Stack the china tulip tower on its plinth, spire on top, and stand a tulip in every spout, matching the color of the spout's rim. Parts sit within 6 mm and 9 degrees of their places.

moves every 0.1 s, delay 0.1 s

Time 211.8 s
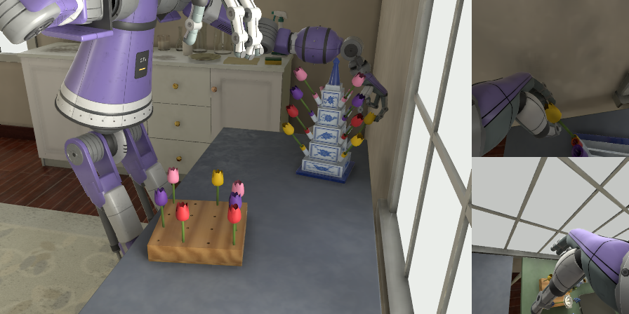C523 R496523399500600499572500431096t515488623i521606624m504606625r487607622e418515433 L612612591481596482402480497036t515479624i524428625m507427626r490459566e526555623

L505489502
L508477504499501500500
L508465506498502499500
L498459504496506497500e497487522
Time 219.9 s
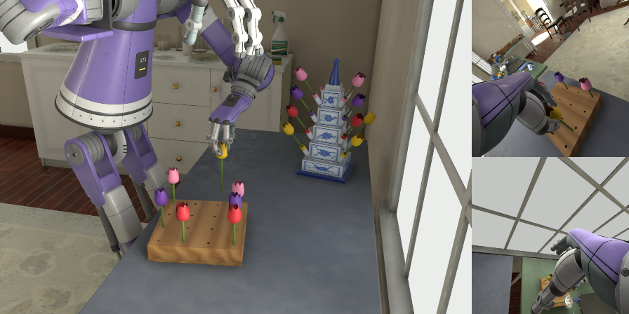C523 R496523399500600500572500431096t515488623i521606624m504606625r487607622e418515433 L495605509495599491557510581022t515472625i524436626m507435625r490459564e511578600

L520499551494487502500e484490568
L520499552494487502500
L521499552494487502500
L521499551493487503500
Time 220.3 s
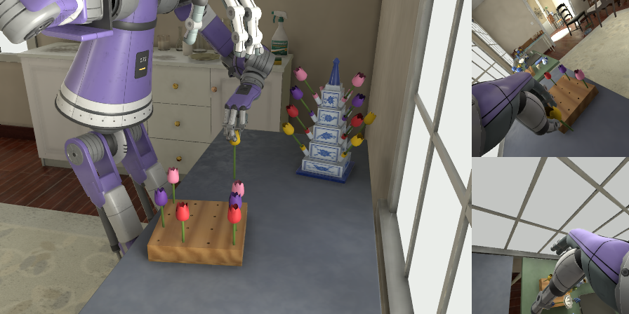C523 R496523399500600500572500431096t515488623i521606624m504606625r487607622e418515433 L504605530495598481541520589021t515472625i524436626m507435625r490459564e506574628

L521499552493487502500
L522499552493488502500
L523498550494489502500
L522498545495490501500
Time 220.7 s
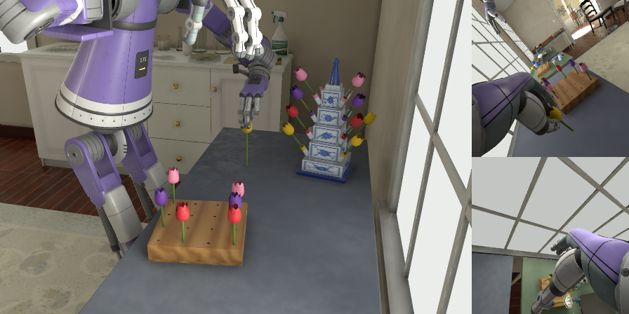C523 R496523399500600500572500431096t515488623i521606624m504606625r487607622e418515433 L513604551496595470523530592021t515472625i524436626m507435625r490459564e499556653

L521498540495492501500
L521499537495493501500e478485516
L523498541495492500500
L526497548494491500500
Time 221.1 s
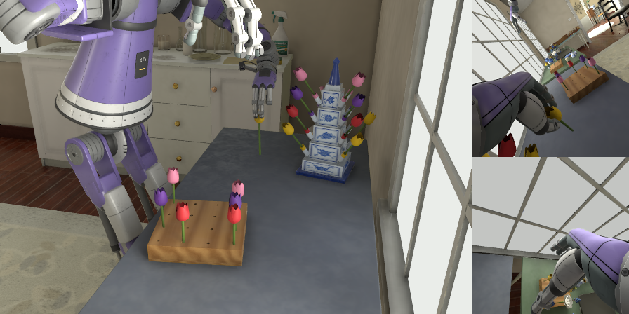C523 R496523399500600500572500431096t515488623i521606624m504606625r487607622e418515433 L523602568499593462512538592021t515472625i524436626m507435625r490459564e493540664

L527496549494492500500
L529496548494492500500e474514501
L530496545495493500500e486510499
L530496545495494500500e493510497
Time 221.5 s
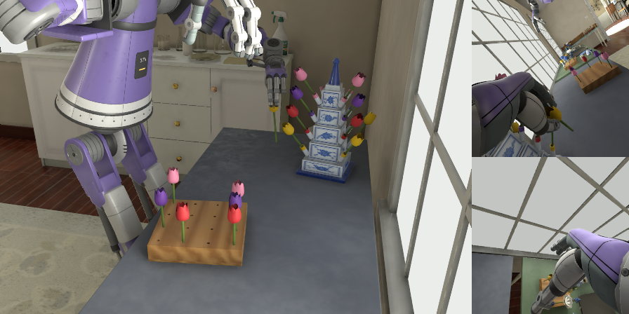C523 R496523399500600500572499431096t515488623i521606624m504606625r487607622e418515433 L535600588505589454501546589021t515472625i524436626m507435625r490459564e477546667

L530495545494494499500e500509496
L530495545494494499500e506507496
L530496545494494500500e511506495
L530496543494494500500e515512491
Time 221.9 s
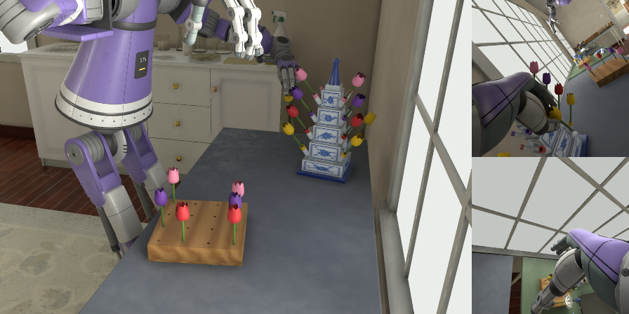C523 R496523399500600500572500431096t515488623i521606624m504606625r487607622e418515433 L549597607510584447494554584021t515472625i524436626m507435625r490459564e477549666

L531498541495494499500e521513489
L528505533496495499500e523512487
L521513514497497500500e521515485
L513519499e515517484
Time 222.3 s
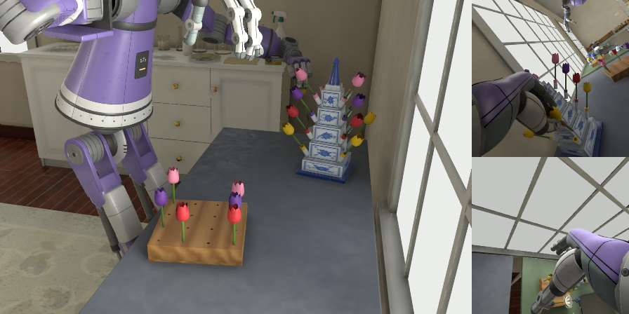C523 R496523399500600499572499431096t515488623i521606624m504606625r487607622e418515433 L561597622516579441488560579021t515472625i523436626m507435625r490459564e484554661

L506518492
L503511493
L501506496
hold
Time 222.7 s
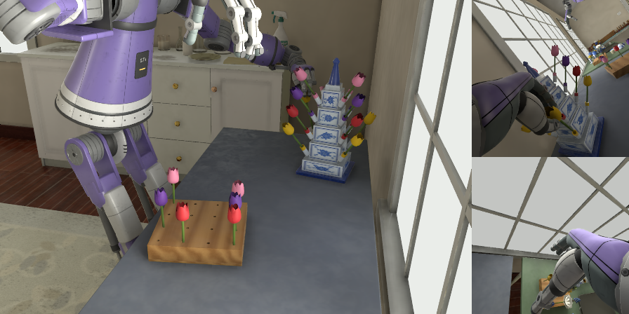C523 R496523399500600499572500431096t515488623i521606624m504606625r487607622e418515433 L564603620515579441488561579021t515472625i524436626m507435625r490459564e489559656

hold
hold
L500502499
L500504499
L501505498
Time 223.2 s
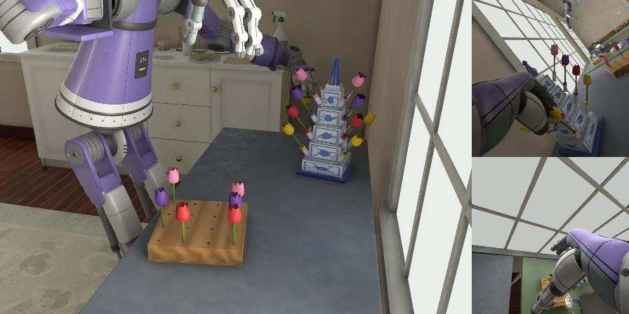C523 R496523399500600499572500431096t515488623i521606624m504606625r487607622e418515433 L564604619515579441488561579021t515472625i524436626m507435625r490459564e489560656

L501505497
L501504497
L501503498
L501503499
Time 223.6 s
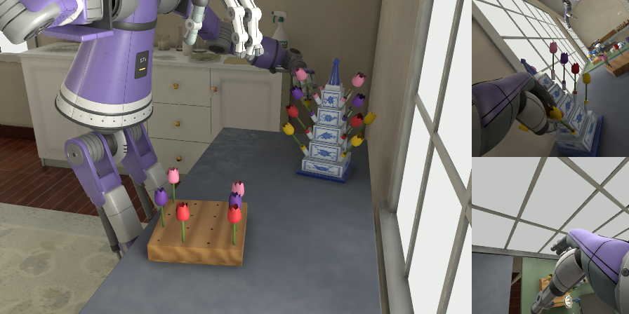C523 R496523399500600499572500431096t515488623i521606624m504606625r487607622e418515433 L564606618515579441488561579021t515472625i524436626m507435625r490459564e490561655

L501503499
L501503498t501497499
L501503497
L501504497
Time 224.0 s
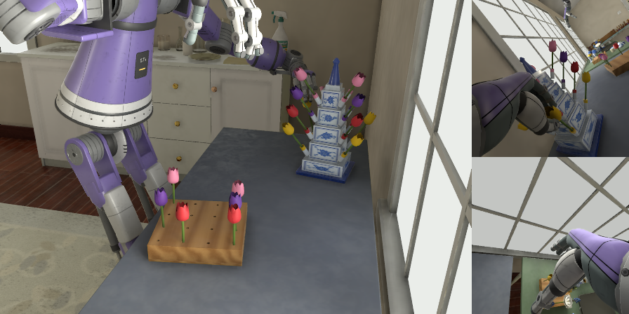C523 R496523399500600499572500431096t515488623i521606624m504606625r487607622e418515433 L565607617515579441488561579021t515471624i524436626m507435625r490459564e490561654

L501504497t500498500
L501504497
L501505497
L501505497
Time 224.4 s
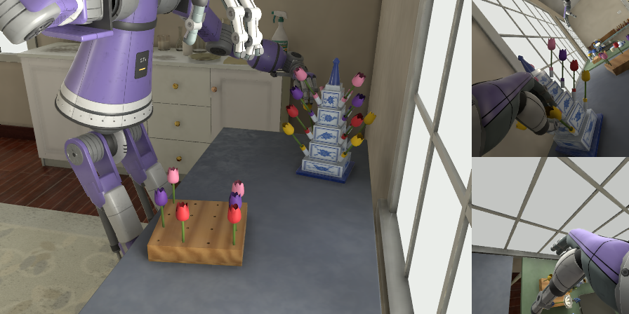C523 R496523399500600499572500431096t515488623i521606624m504606625r487607622e418515433 L565609616515579441488561579021t515471625i524436626m507435625r490459564e491562653

L501505497
L501504498
L501504497
L501504497
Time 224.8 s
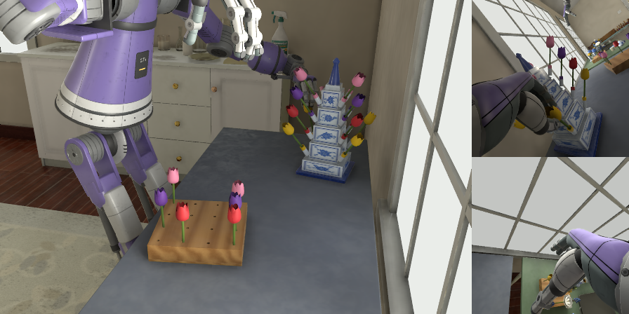C523 R496523399500600499572500431096t515488623i521606624m504606625r487607622e418515433 L566611615515579441488561579020t515471625i524436626m507435625r490459564e492564652

L501505497
hold
hold
hold
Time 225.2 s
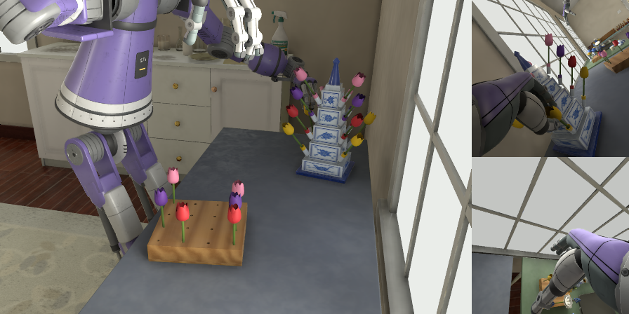C523 R496523399500600499572500431096t515488623i521606624m504606625r487607622e418515433 L566613614515579441488561579020t515471625i524436626m507435625r490459564e492564651

hold
Le499504497
Le498508494
Lt499499500
Lt500499500m500501500
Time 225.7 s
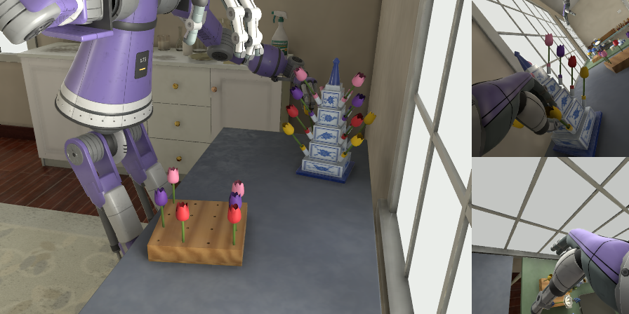C523 R496523399500600500572500431096t515488623i521606624m504606625r487607622e418515433 L566612614515579441488561579020t515471625i524436626m507435625r490459564e492566649

L500501500t500501500i500499500m500499500
Lt500502500i500498500m500498500
Lt500503500i500497500m500497500
Lt500503500i500497500m500497500
Lt500507500i500492500m500493500r500500501
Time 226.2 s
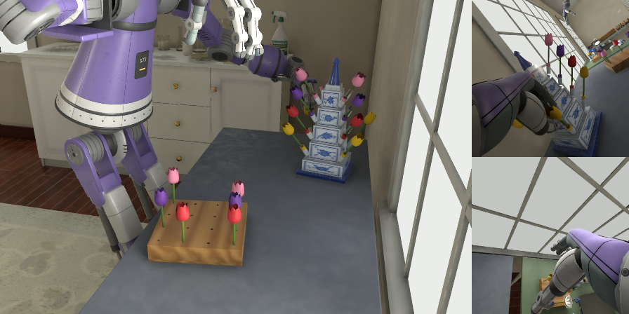C523 R496523399500600499572500431096t515488623i521606624m504606625r487607622e418515433 L566613614515579441488561579024t515473625i524434626m507433625r490459564e492567649

Li500494500m500495500
hold
Lr500500501
hold
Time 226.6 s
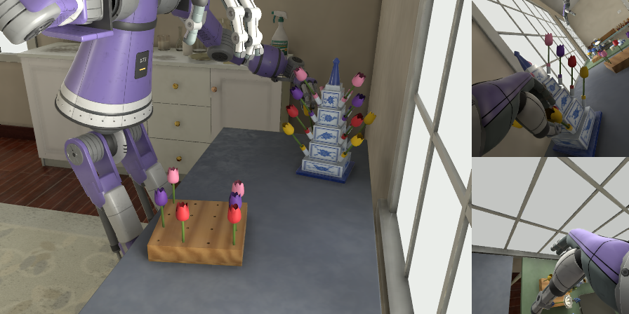C523 R496523399500600499572500431096t515488623i521606624m504606625r487607622e418515433 L566613614515579441488561579037t515479625i524427626m507428625r490459565e492567649

hold
hold
hold
L500497501
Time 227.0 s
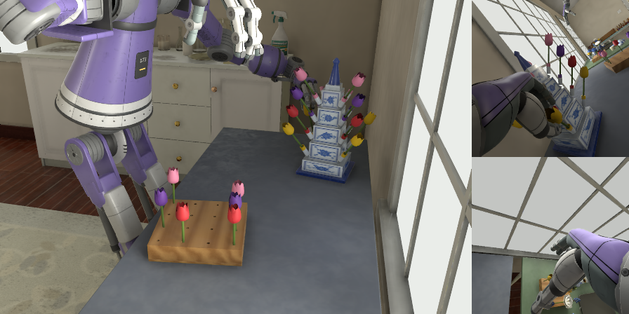C523 R496523399500600499572500431096t515488623i521606624m504606625r487607622e418515433 L566613614515579441488561579038t515480625i524427626m507428625r490459566e492567649

L498491506
L494482510
L488470513500502501500
L482463508500504504500
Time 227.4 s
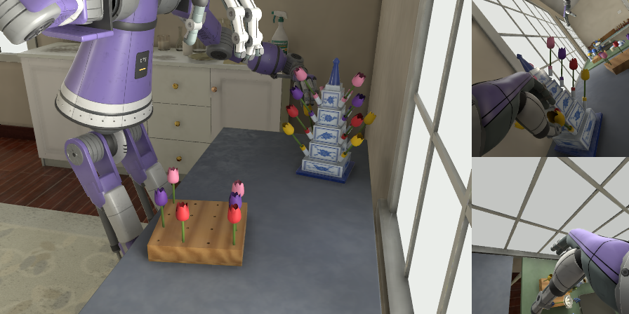C523 R496523399500600500572500431096t515488623i521606624m504606625r487607622e418515433 L565609616515579441488561579038t515480625i524427626m507428625r490459566e490565651

L474462495500508507500
L467464483501510510500
L464465477501511511500
L464466475501512511500
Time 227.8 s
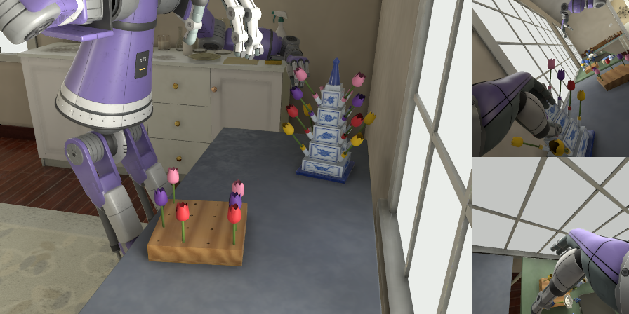C523 R496523399500600500572500431096t515488623i521606624m504606625r487607622e418515433 L554593615502581441490558581038t515480625i524427626m507428625r490459566e483558659

L465468473501511511500
L466472470501509510500
L468477464501507509500e493493505
L470483458502505507500e496493504
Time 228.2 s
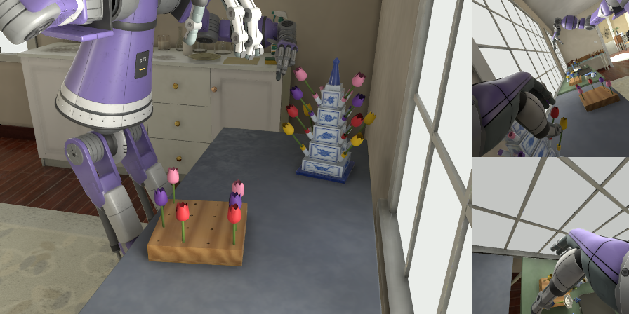C523 R496523399500600499572500431096t515488623i521606624m504606625r487607622e418515433 L538580604481581445494555583038t515480625i524427626m507428625r490459566e477554663

L474490453503503505500e498496503
L477496450503500503500e502497501
L481502448504497501500
L485507446505495500500
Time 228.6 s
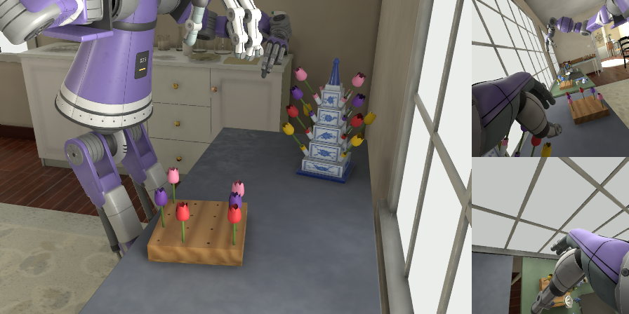C523 R496523399500600500572500431096t515488623i521606624m504606625r487607622e418515433 L525575585472582450493550586038t515480625i524427626m507428625r490459566e477551665

L489512446505494499500
L492512449504493497500e530484498
L493511456503493497500
L494510463503494497500e534483492
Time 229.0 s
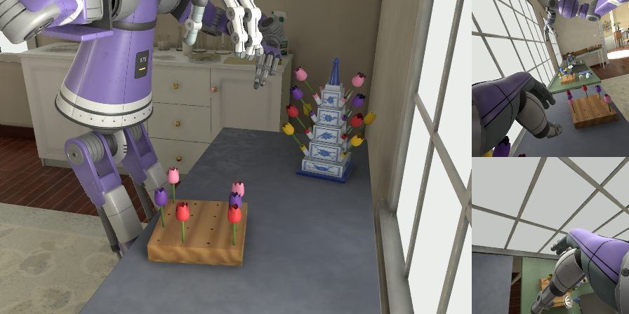C523 R496523399500600499572500431096t515488623i521606624m504606625r487607622e418515433 L519579562476586455487543589038t515480625i524427626m507428625r490459566e486546664

L496510466503495497500e533490488
L496510466503495497500e527506484
L496510467503495498500
L495510464503495498500
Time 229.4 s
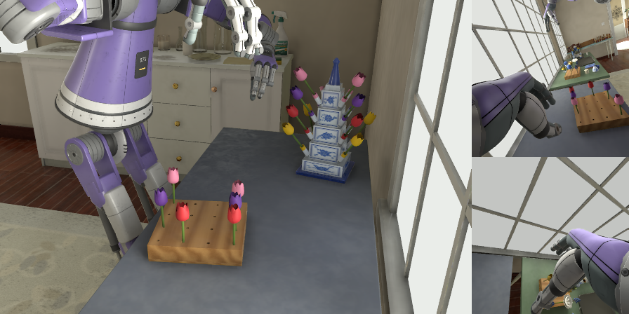C523 R496523399500600499572499431096t515488623i521606624m504606625r487607622e418515433 L517583548482589458482539590038t515480625i524427626m507428625r490459566e499543660

L493511457504494497500
L492514450505492497500
L492514446505492497500
L492514446505492497500
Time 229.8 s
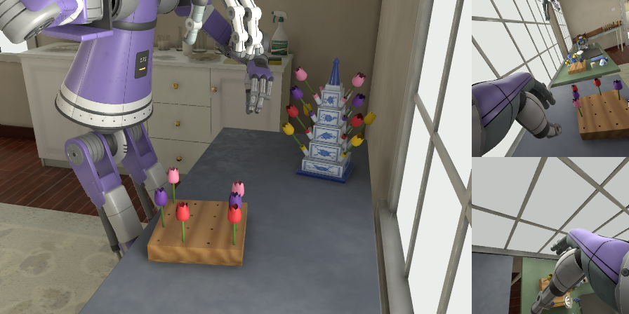C523 R496523399500600499572499431096t515488623i521606624m504606625r487607622e418515433 L513588530488592462475534591038t515480625i524427626m507428625r490459566e501567642

L491514445506492496500
L490514445506492496500
L490515445506492497500
L490515446505493497500
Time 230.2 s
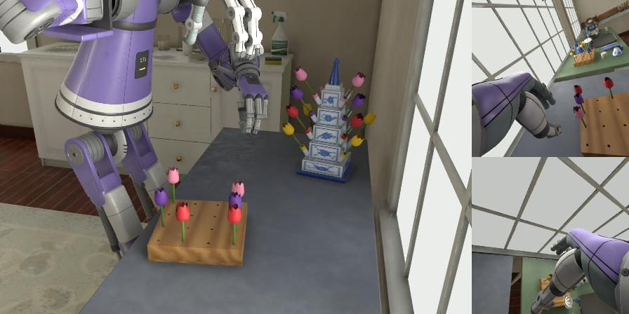C523 R496523399500600499572499431096t515488623i521606624m504606625r487607622e418515433 L510594507496595469467528590038t515480625i524427626m507428625r490459566e498585613

L490515445505493497500e492507440
L491515446505493497500e497499443
L491515447505493497500e493496444
L491516447505493497500e489493445
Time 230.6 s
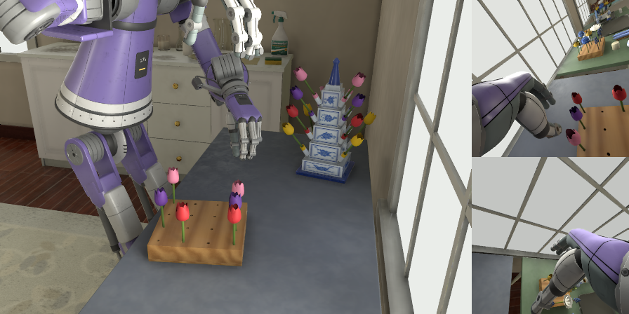C523 R496523399500600499572500431096t515488623i521606624m504606625r487607622e418515433 L505600484502597476458523588038t515480625i524427626m507428625r490459566e495588586

L491518450505494497500e497486451
L493519457504494497500e508480459
L497519472502496498500e512482474
L500518486501498499500e509489488
